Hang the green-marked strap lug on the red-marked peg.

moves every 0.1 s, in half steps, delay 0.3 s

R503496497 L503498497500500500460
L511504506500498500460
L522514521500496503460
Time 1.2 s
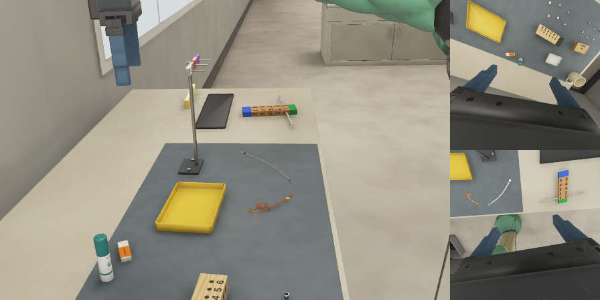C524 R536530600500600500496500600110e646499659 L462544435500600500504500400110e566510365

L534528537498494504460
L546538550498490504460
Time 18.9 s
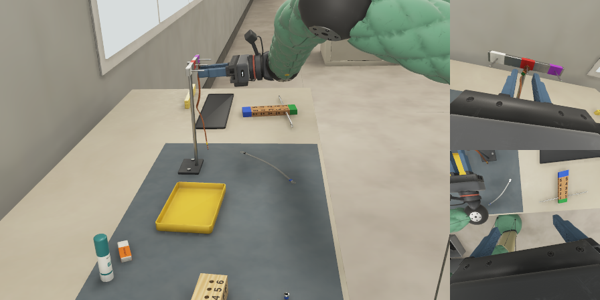C524 R536530600500600500496500600110e646499659 L482574555401507511511501599030e546518433

L567496490e503494509
L585496489e504492507
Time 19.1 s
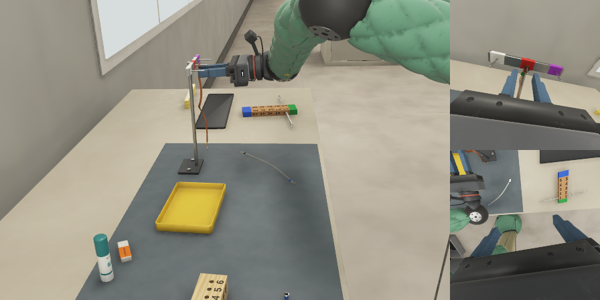C524 R536530600500600500496500600110e646499659 L483574555401507511511501599030e546518433

L585496489e504496510
L568498491e502498511
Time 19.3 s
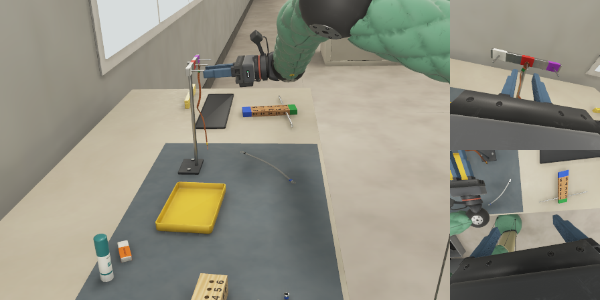C524 R536530600500600500496500600110e646499659 L489574554401507511511501599030e546516433

L540498493
hold
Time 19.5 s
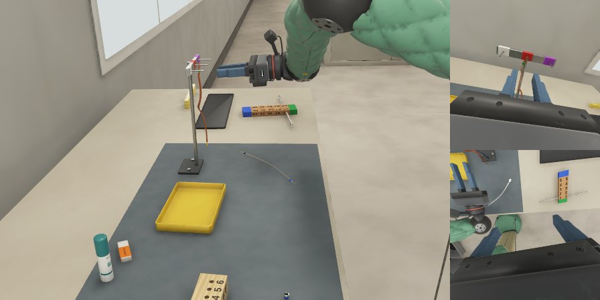C524 R537530600500600500496500600110e646499659 L498574553401507511512501599030e547514433

hold
hold
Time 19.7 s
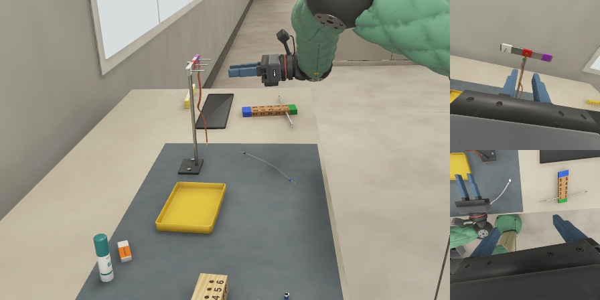C524 R537530600500600500496500600110e646499658 L503574552401507511511501599030e548513433

hold
hold
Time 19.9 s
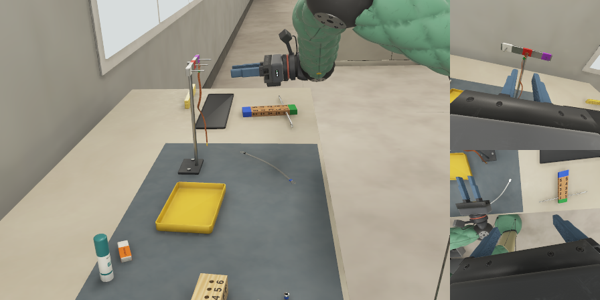C524 R536530600500600500496500600110e646499658 L503575552401507511511501599030e548513433

hold
hold
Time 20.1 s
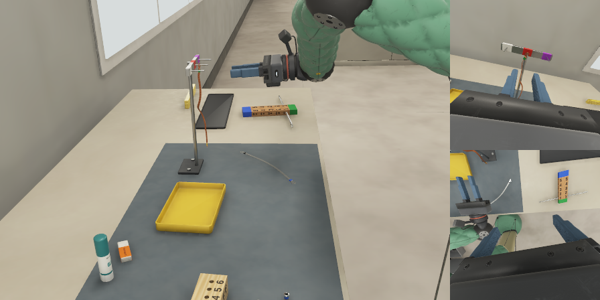C524 R536530600500600500496500600110e646499659 L503575552401507511511501599030e548513434

hold
hold
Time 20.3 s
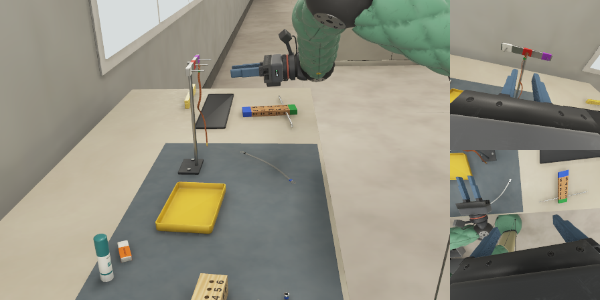C524 R536530600500600500496500600110e646499659 L503574552401507511511501599030e548513434

hold
hold
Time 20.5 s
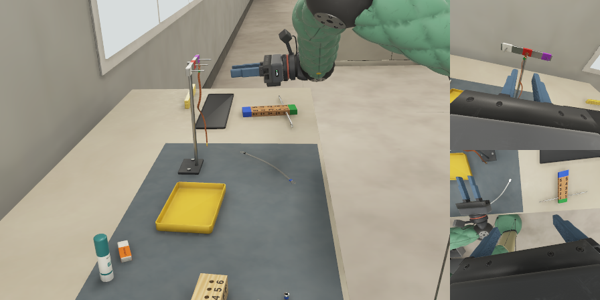C524 R536530600500600500496500600110e646499659 L503574552401507511511501599030e548513434

hold
hold
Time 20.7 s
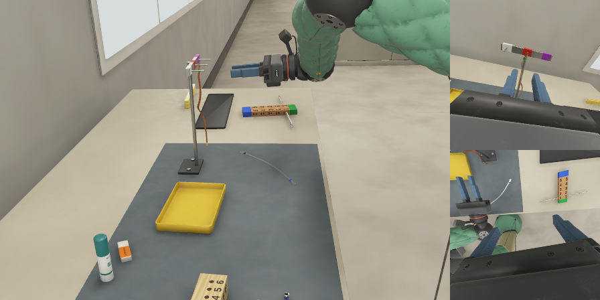C524 R536530600500600500496500600110e646499659 L503574552401507511511501599030e548513434

hold
hold
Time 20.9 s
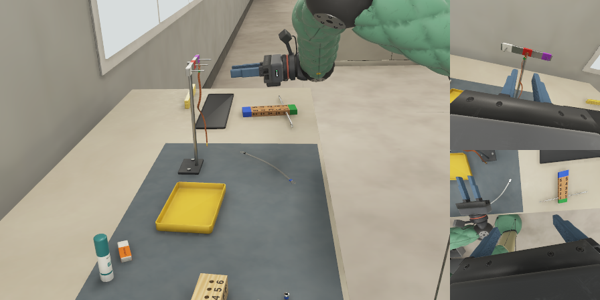C524 R536530600500600500496500600110e646499659 L503574552401507511511501599030e548513434

done
